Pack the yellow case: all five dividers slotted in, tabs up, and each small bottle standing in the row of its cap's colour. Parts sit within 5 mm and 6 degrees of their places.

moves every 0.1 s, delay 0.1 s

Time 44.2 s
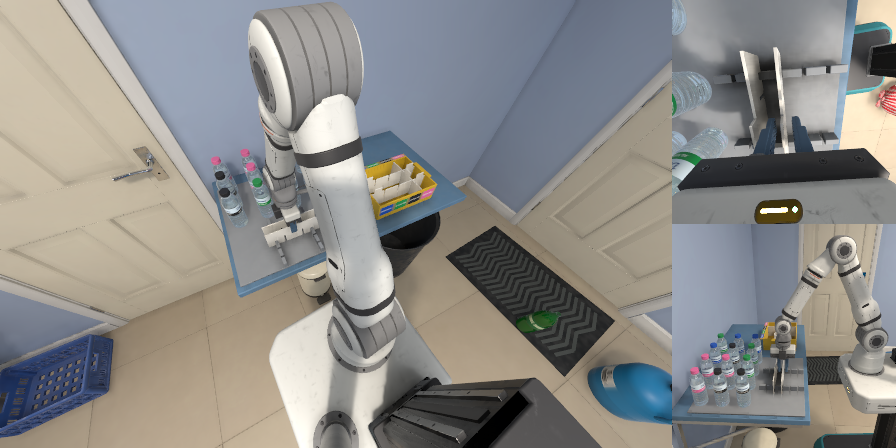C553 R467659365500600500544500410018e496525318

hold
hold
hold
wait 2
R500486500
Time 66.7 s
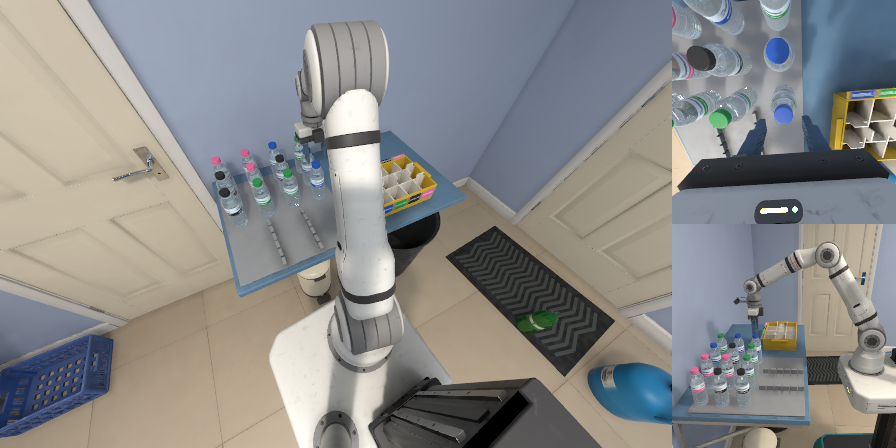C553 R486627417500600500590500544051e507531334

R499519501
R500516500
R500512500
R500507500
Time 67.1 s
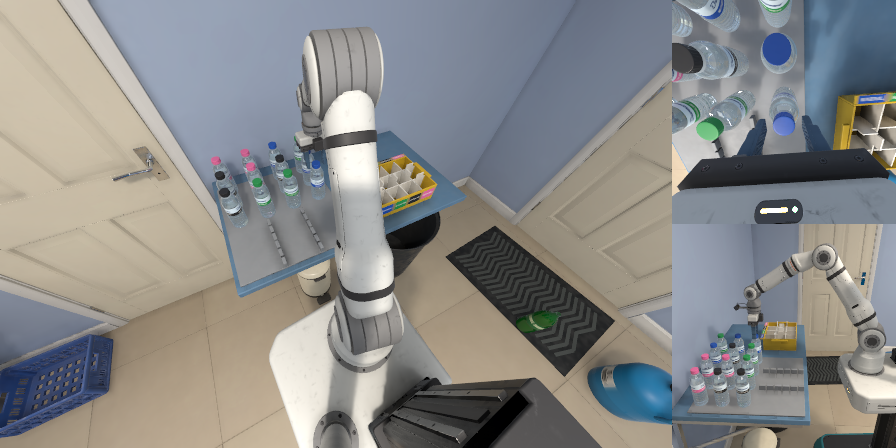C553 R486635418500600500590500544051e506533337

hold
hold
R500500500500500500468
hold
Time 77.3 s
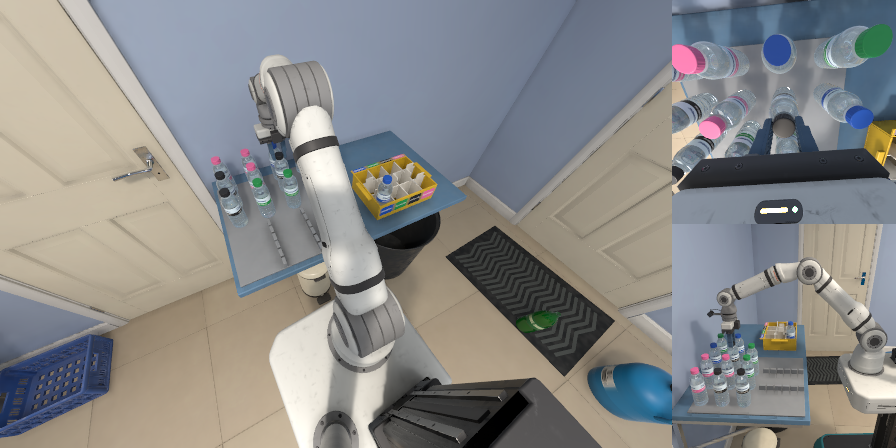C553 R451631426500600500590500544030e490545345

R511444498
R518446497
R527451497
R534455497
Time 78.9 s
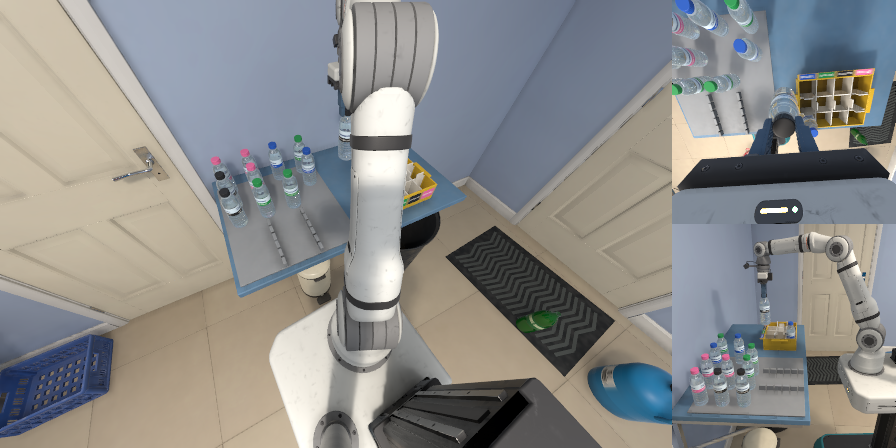C553 R516589419500600501590500544030e518526325

R554513494
R553513493
R553513494
R554514494
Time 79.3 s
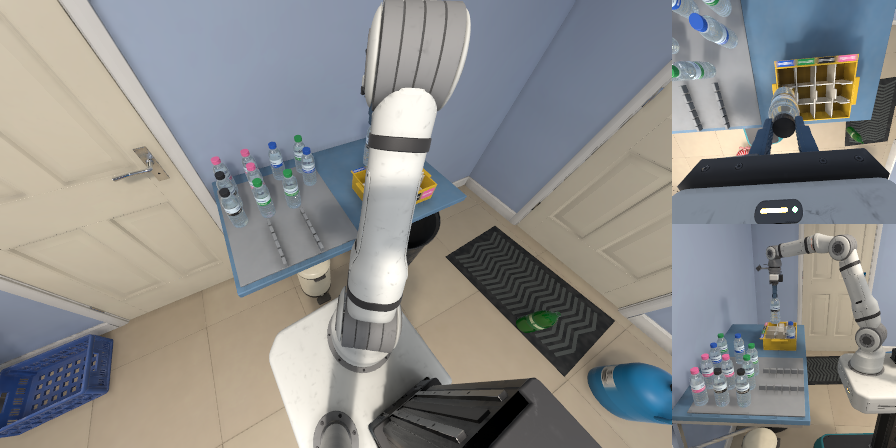C553 R538594417499600501590500544030e526525324

R554513494
R553513494
R552513494
R550513494
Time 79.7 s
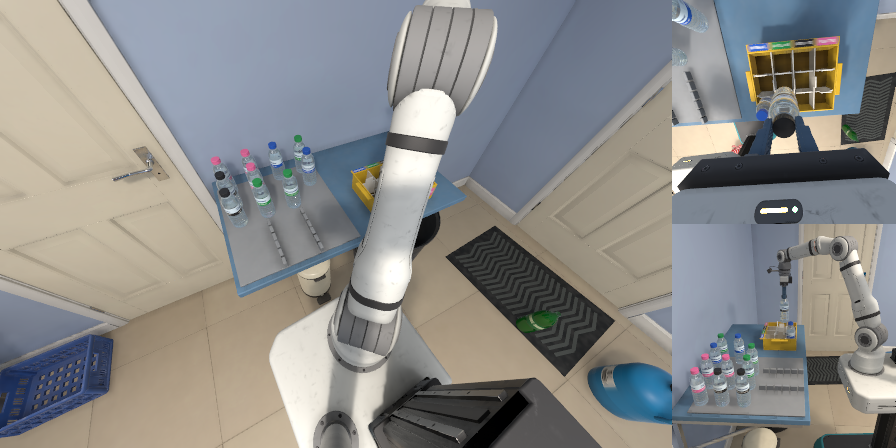C553 R560600414499600501590500544030e533527326

R539515495
R525516497
R511515499
R504511500
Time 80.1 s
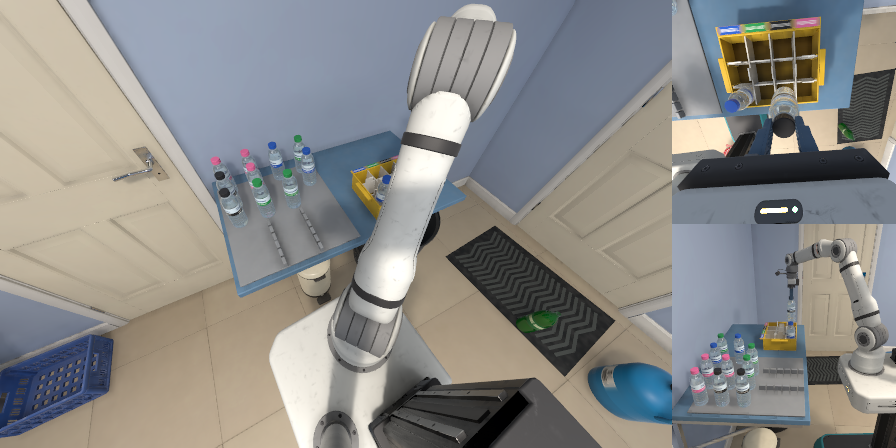C553 R577607412499600501590500544030e540530328

R500505499
hold
hold
R500499500
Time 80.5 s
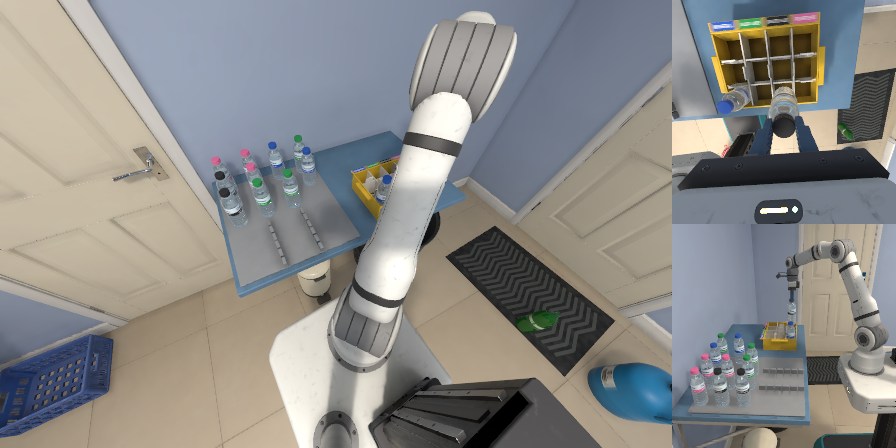C553 R578610412500600501590500544030e541530329

hold
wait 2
R499505500
R498512500
R498518500
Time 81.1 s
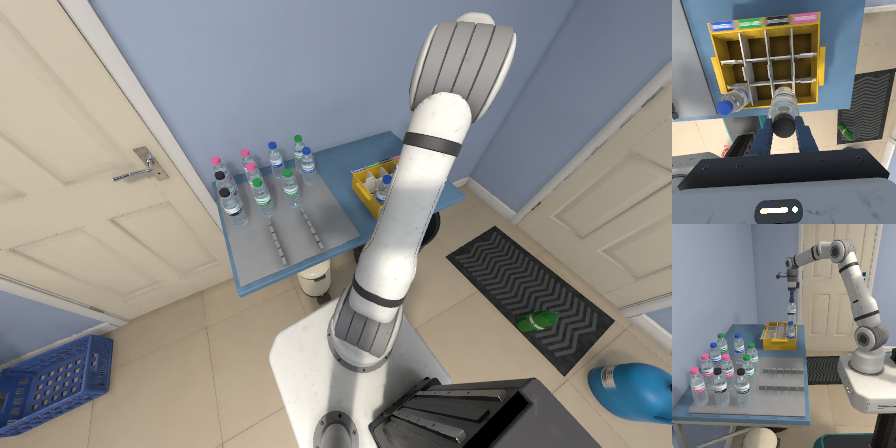C553 R578612412500600501590500544030e541530329

R499519500
R500520499
R500521499
R500526500
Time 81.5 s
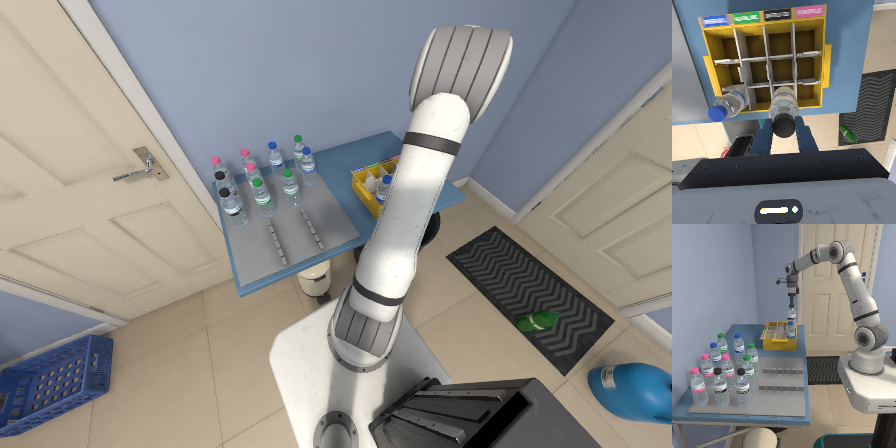C553 R577621412500600501590500544030e542531331

R500530500
R500528500
R500522499
R500516499
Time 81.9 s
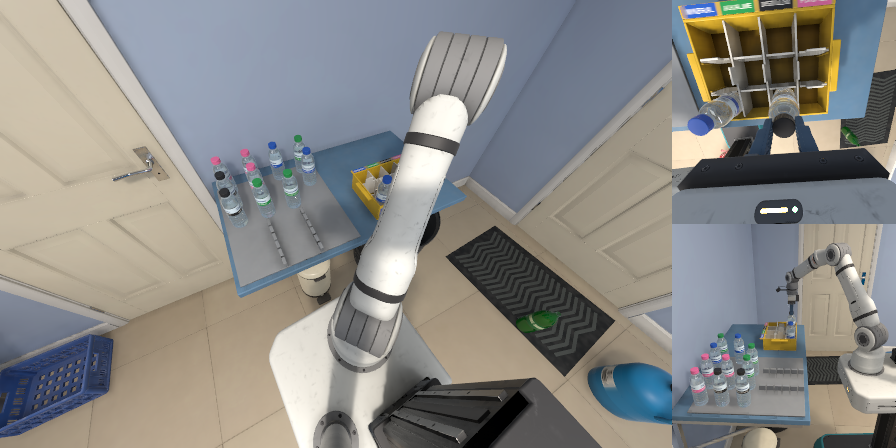C553 R577633412499600501590500544030e543534334

R500512499500500500520
R500505500
hold
hold
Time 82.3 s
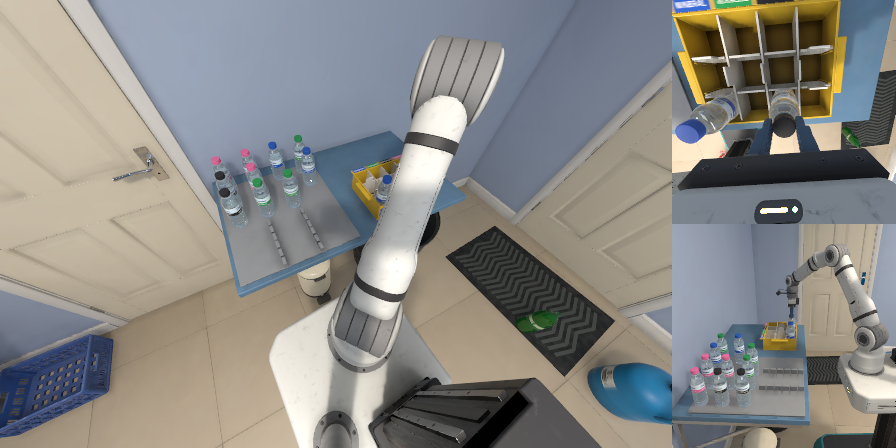C553 R577637412499600501590500544036e544535336

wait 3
R500500500
hold
hold
R499489500
R497479499
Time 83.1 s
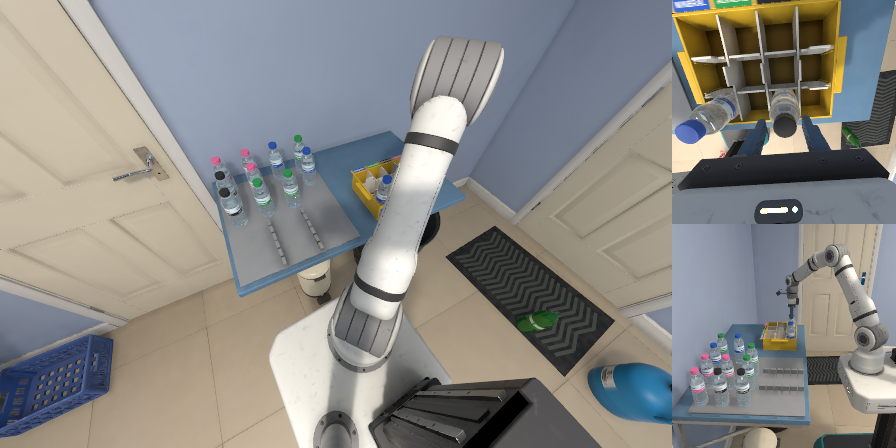C553 R577637412499600501590500544050e544535336

R488479499
R477487498
R461493498
R450494497
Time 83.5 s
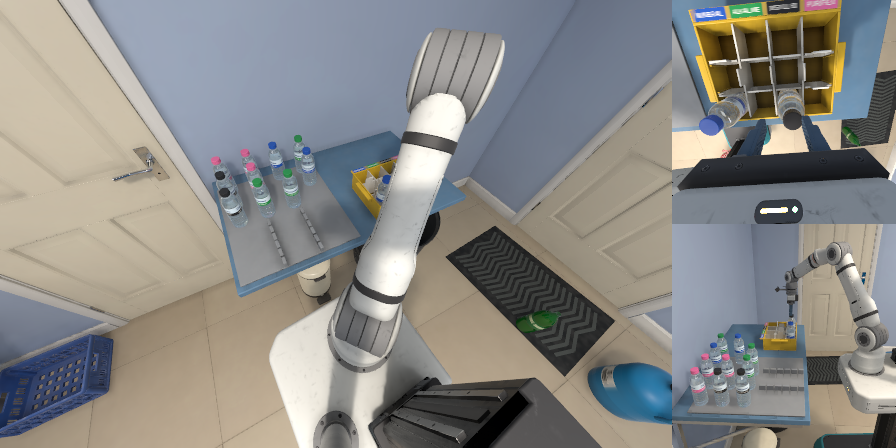C553 R571629412500600501590500544050e538531332

R444495496
R443496496
R443496497
R443496496
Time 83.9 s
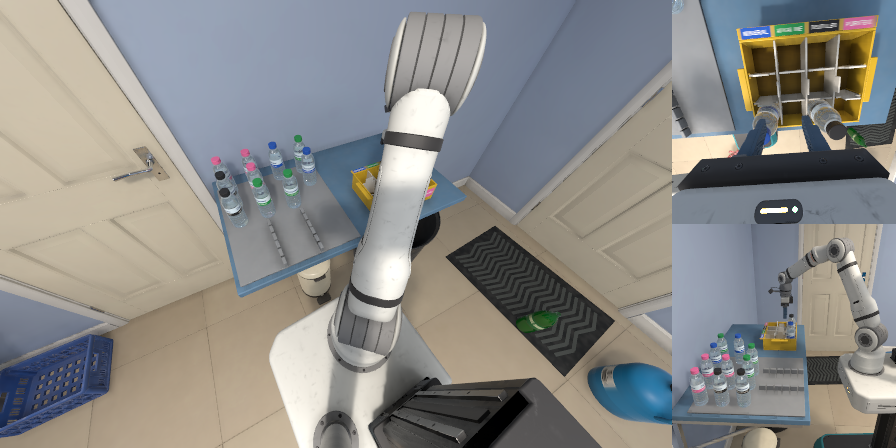C553 R551628411500600501590499544050e531528328

R443495496
R443495496
R443495497
R443496497
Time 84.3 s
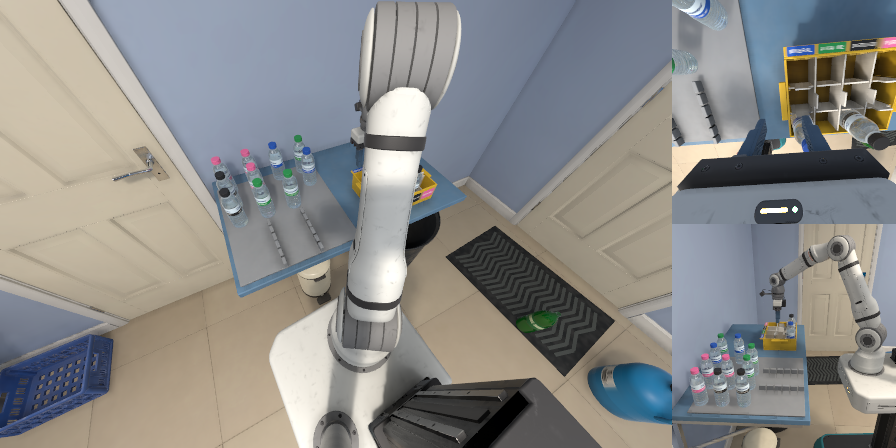C553 R524626409500600501590499544050e520525325

R443495497499500501500
R443495496
R443495496
R443496496
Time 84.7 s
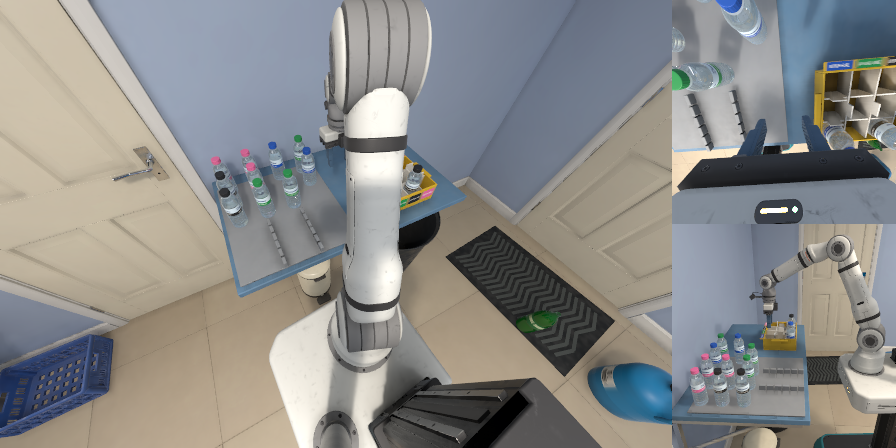C553 R503624408500600500590500544050e514525324

R443496497
R444496497
R445496497
R448496497
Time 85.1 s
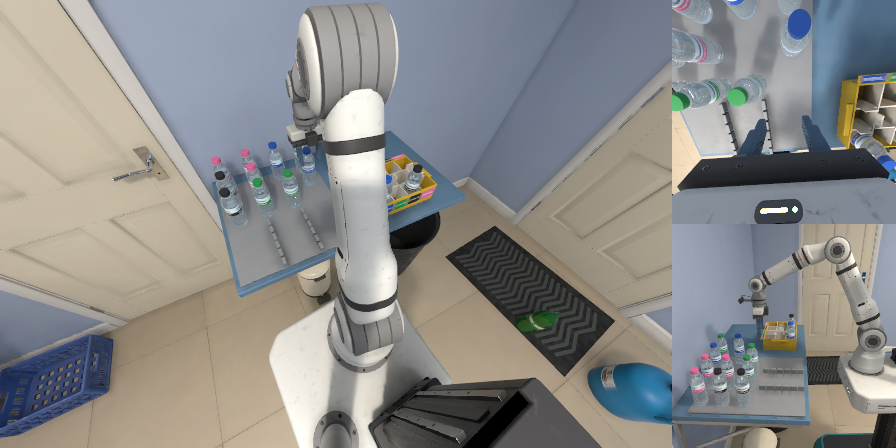C553 R480622406500600500590499544050e506526325

R459502497
R473508498
R488511499
R496511500
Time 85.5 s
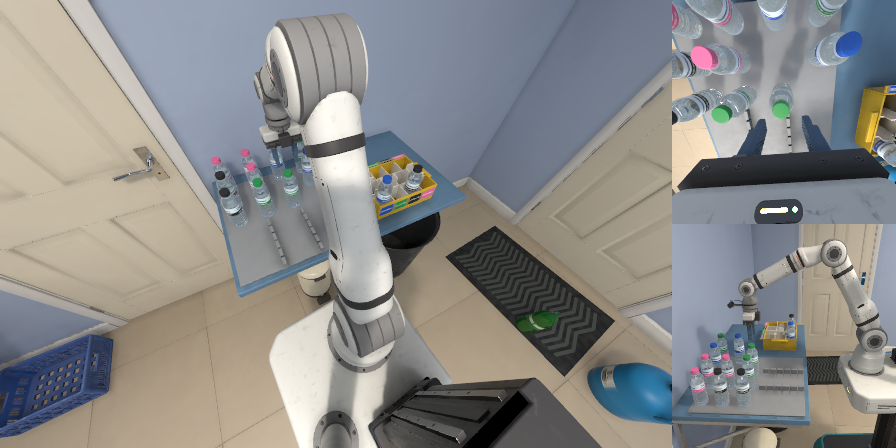C553 R462623405501600500590499544050e499529327

R500507500
hold
hold
hold
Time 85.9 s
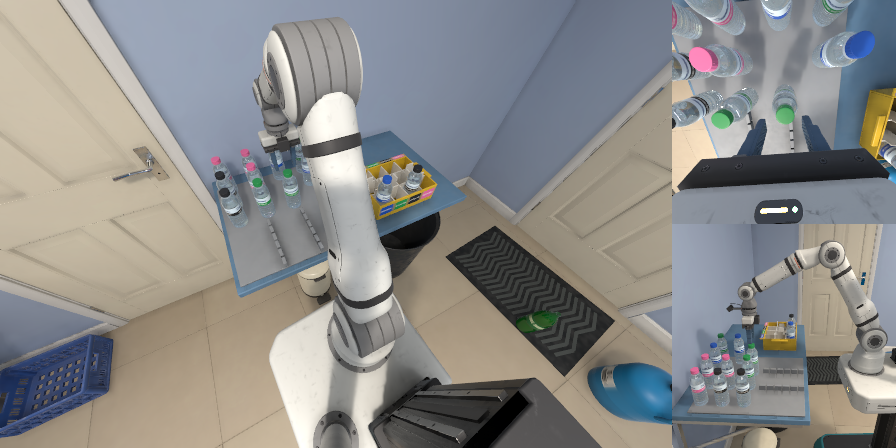C553 R461626405500600500590500544050e498529328

hold
R501510501
R502520501
R501525501
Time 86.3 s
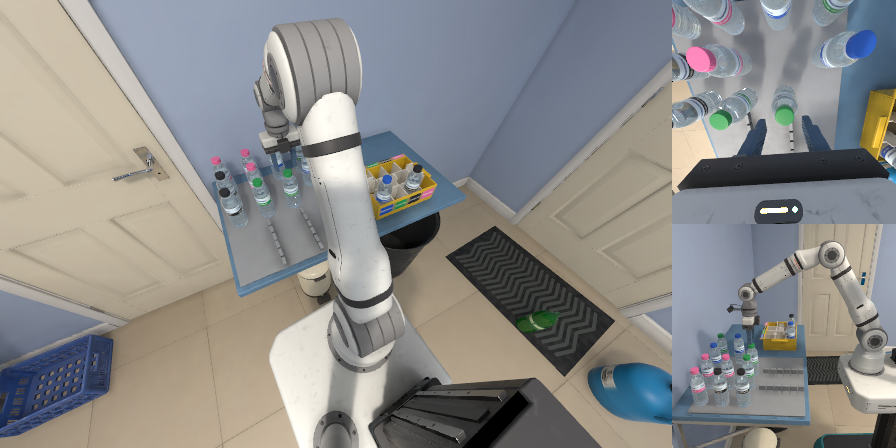C553 R462630406500600500590500544050e497530329

R500521500
R500512499
hold
hold
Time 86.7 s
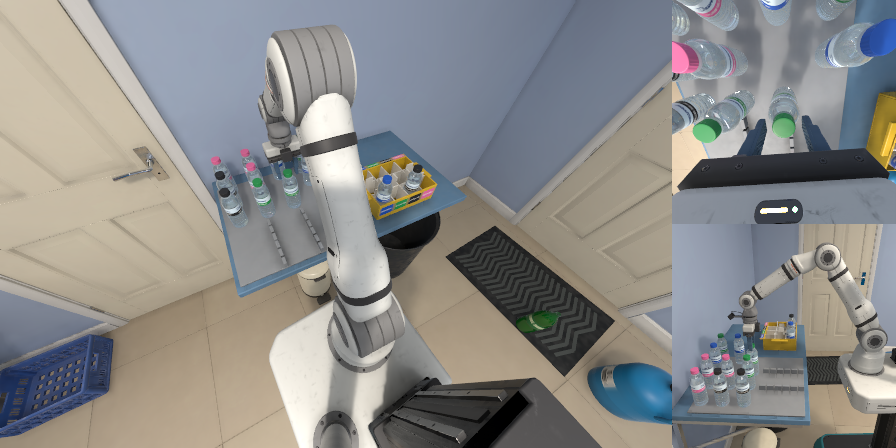C553 R462636406500600500590500544050e496532331

R500500500500500500468
hold
hold
hold
hold
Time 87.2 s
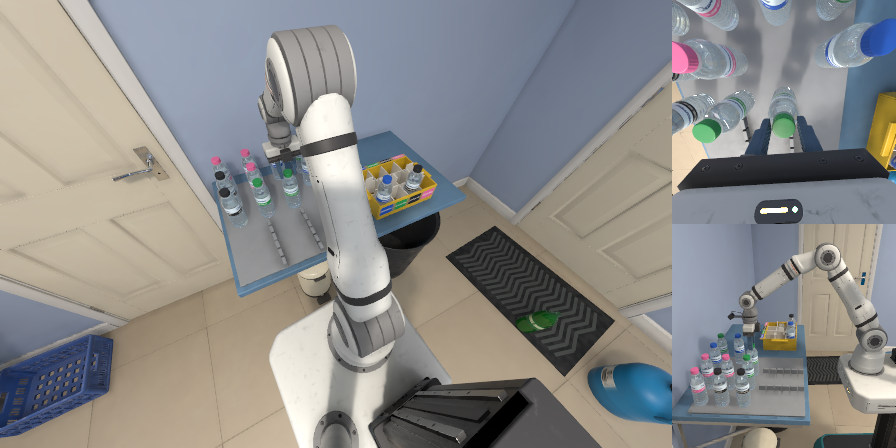C553 R462636406500600500590500544033e496532331

hold
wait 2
R500487500
R501474500
R507463500
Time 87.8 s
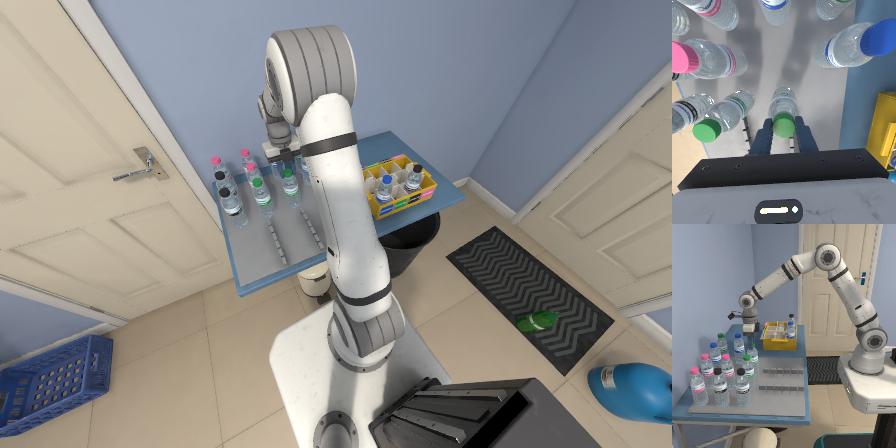C553 R462635405500600500590500544030e497531331

R516461499
R530464500
R541469500
R547472500
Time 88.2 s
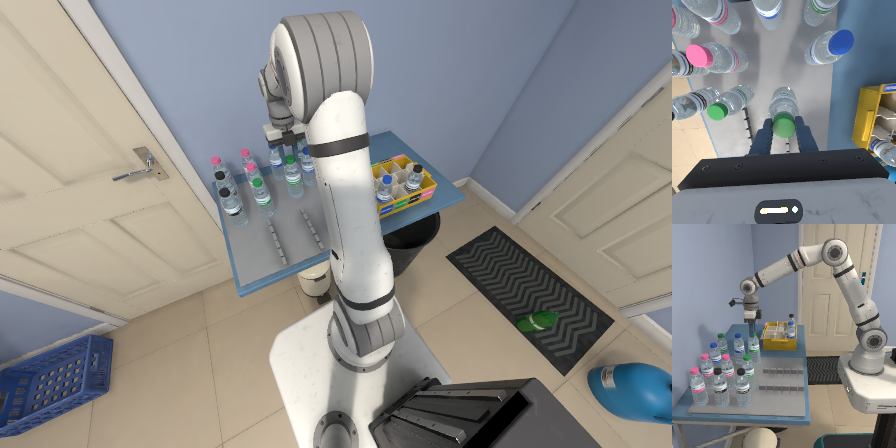C553 R468620406500600500590500544030e502527325

R548472500
R549472500
R549473500
R549472500
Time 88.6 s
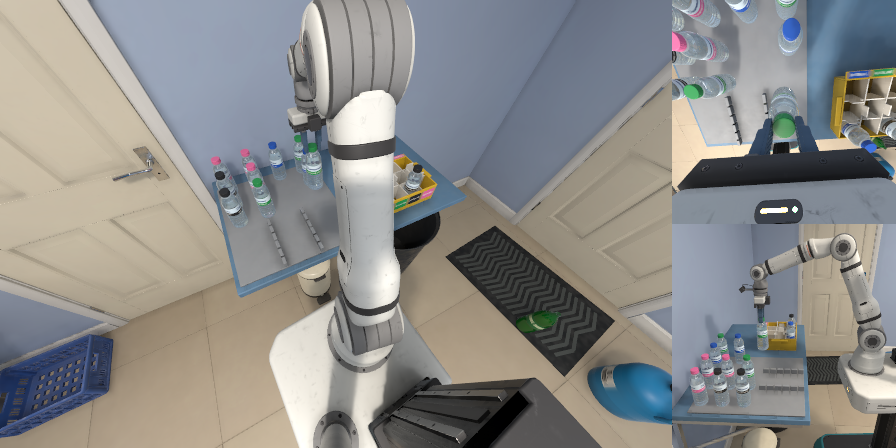C553 R488608406500600500590500544030e510523319

R549472500
R549473500
R550474500
R550474500
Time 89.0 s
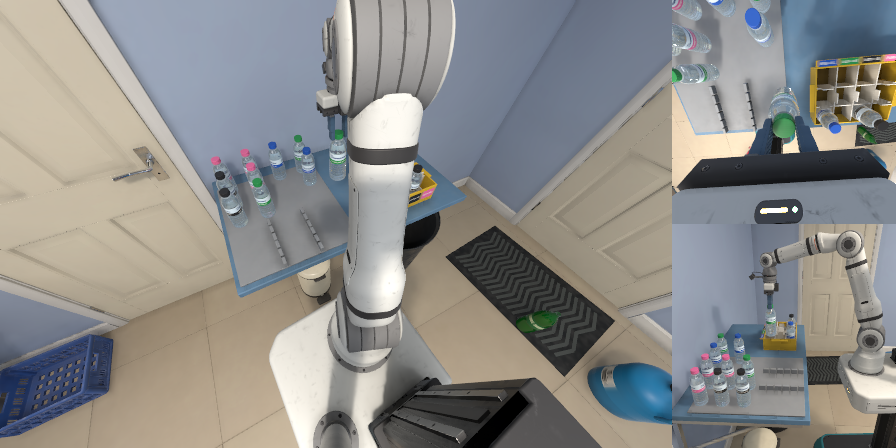C553 R508597406499600500590501544030e516521314

R550475500
R551477500
R552479500501500499500
R553482500
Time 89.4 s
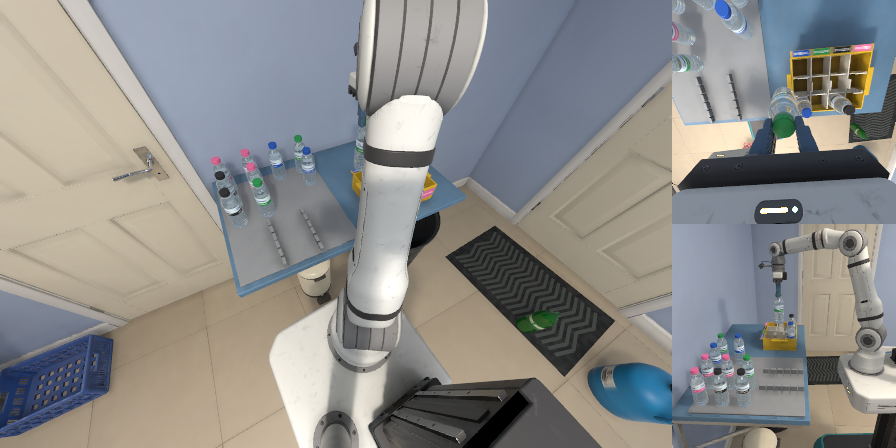C553 R529587406499600500590501544030e522521313

R552485500
R549491500
R544498500
R535511500
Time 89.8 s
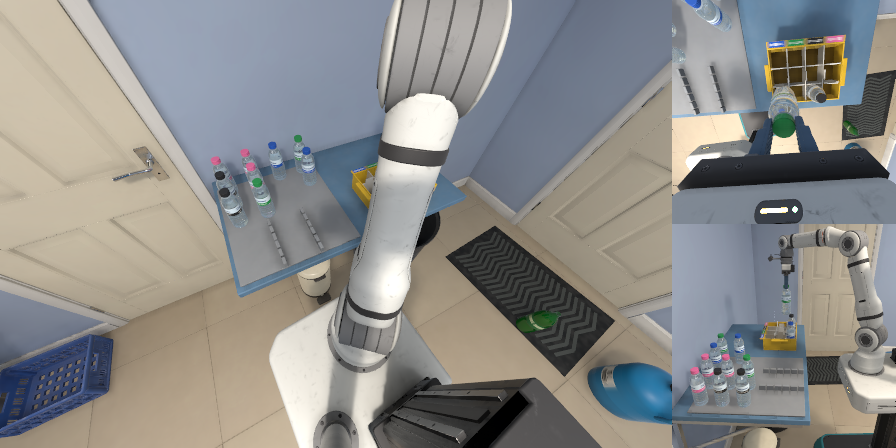C553 R550582406500600500590500544030e528522315

R526526500
R515541500
R507549500
R502548499
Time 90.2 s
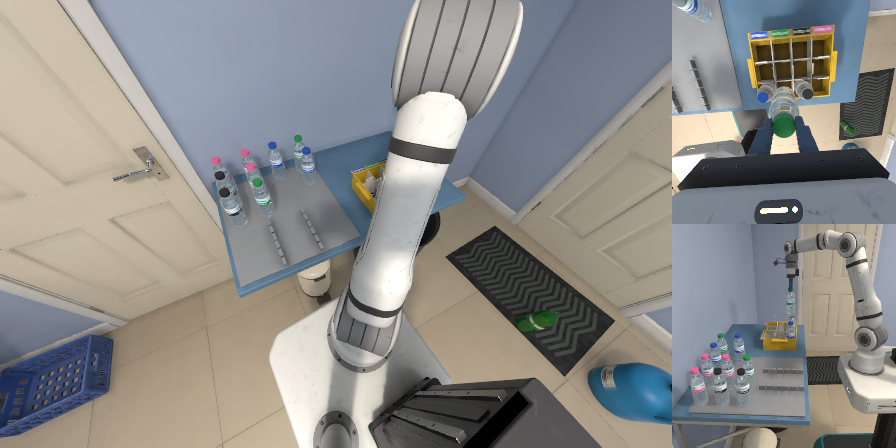C553 R562594406500600501590500544030e532523318

R501542499
R500528499
R500516500
R499506500
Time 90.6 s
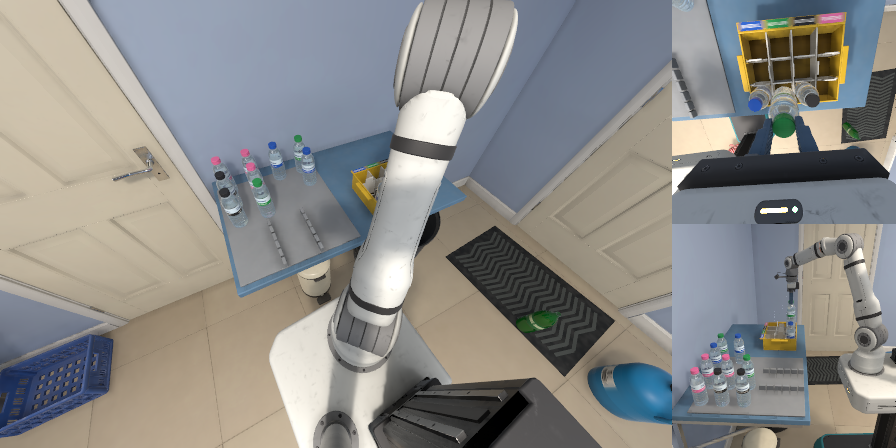C553 R563609406500600501590500544030e533524320

hold
hold
hold
hold
R501505498
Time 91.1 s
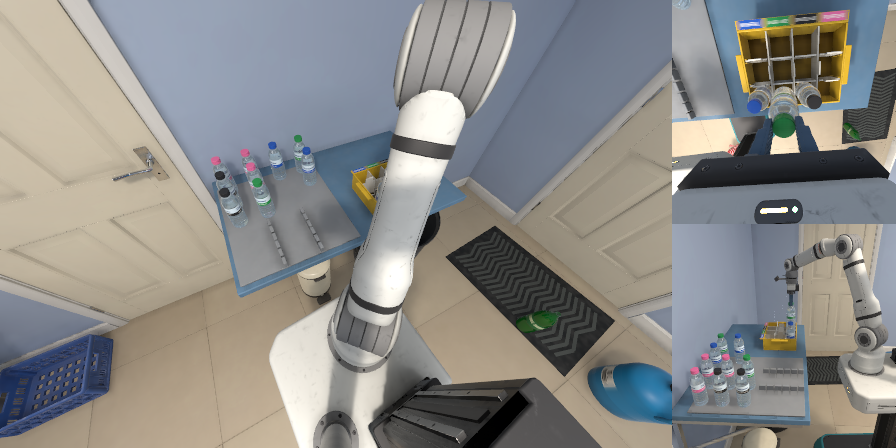C553 R563611406500600501590500544030e533525321

R501512497
R500517498
R500518500
R500520500
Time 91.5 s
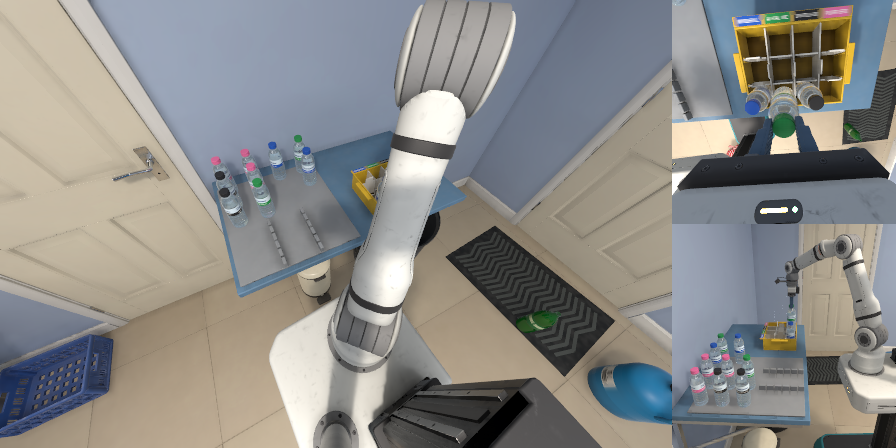C553 R563616405500600501590500544030e534525322

R500521499
R500526499
R500529500
R500527500
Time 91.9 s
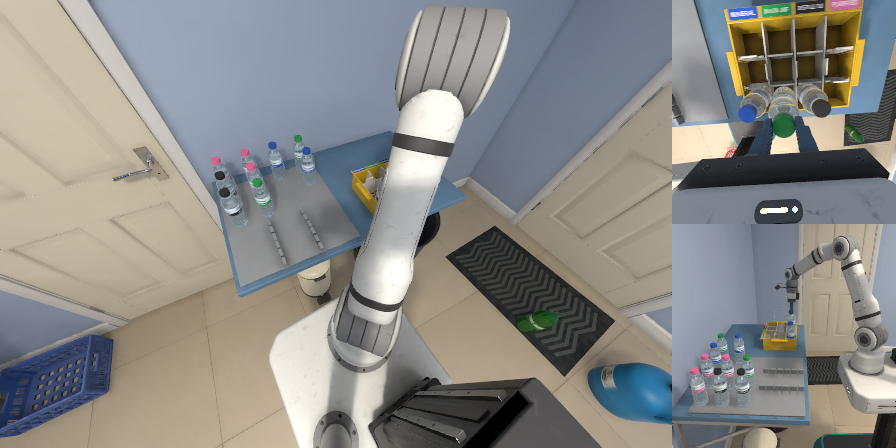C553 R563625405500600501590500544030e535527325

R500522500
R500515499
R500511499500500500520
R500505500
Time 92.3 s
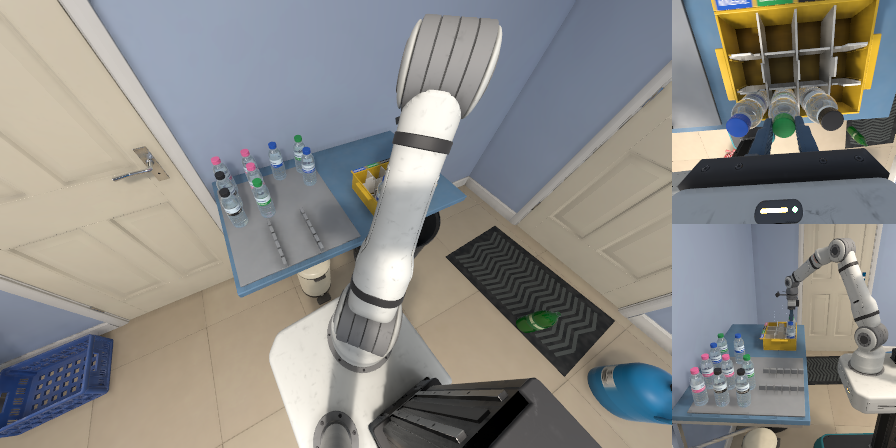C553 R563635405500600501590500544030e536529329

hold
hold
hold
hold
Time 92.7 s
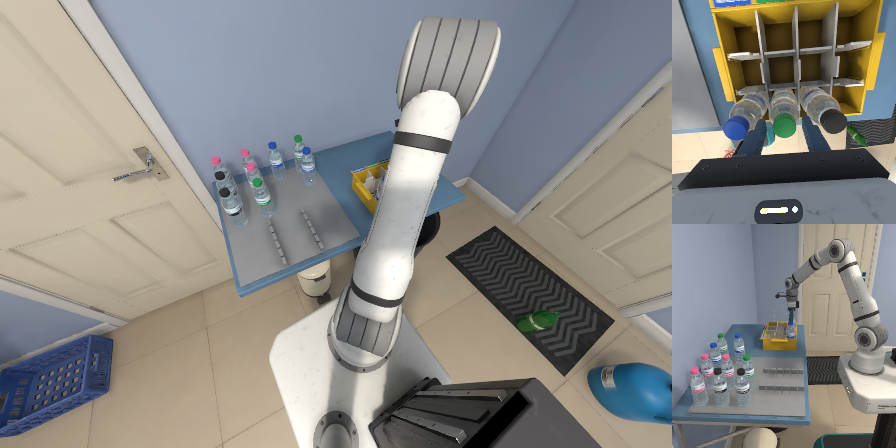C553 R563637405500600501590500544050e536529329

R499487500
R498474500
R490466500
R481468500
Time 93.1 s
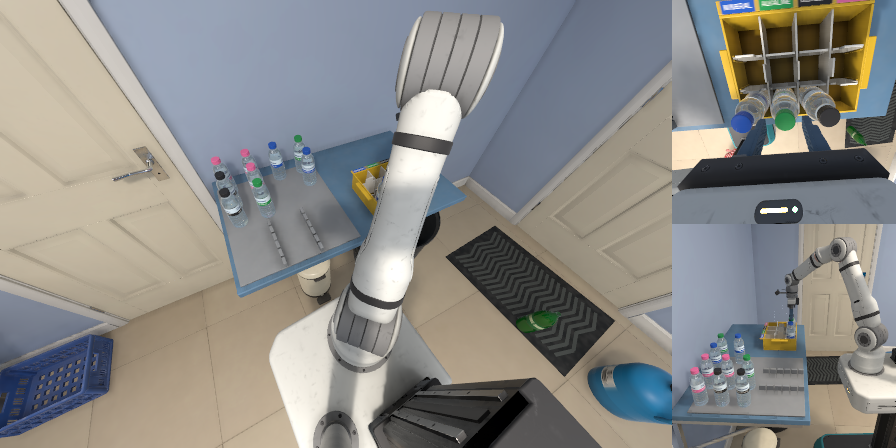C553 R562630405500600501590500544050e536528327

R466476503
R455487504
R447496504
R445498504
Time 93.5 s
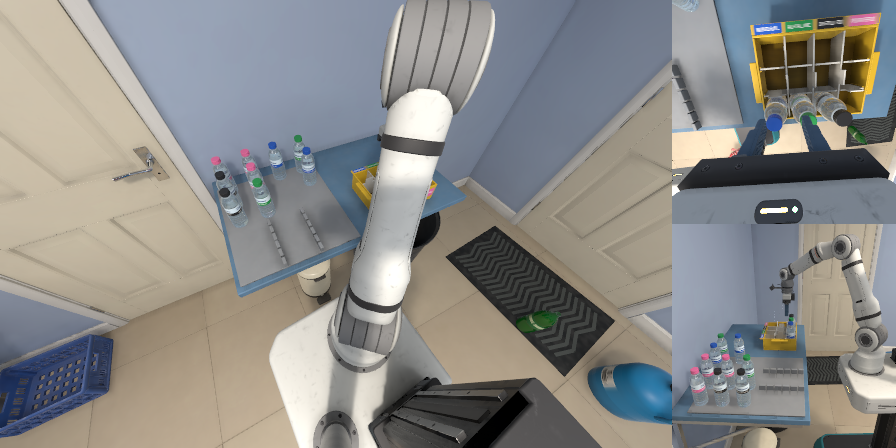C553 R547621406500600501590499544050e530525323

R444499503
R444500503
R444500504
R444500504
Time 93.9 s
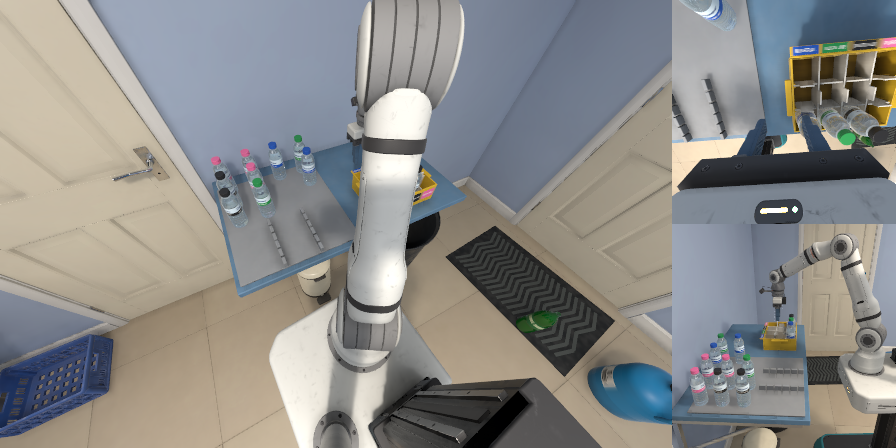C553 R524621408501600501590499544050e522524322

R444500504499500501500
R444499504
R444499505
R444499504
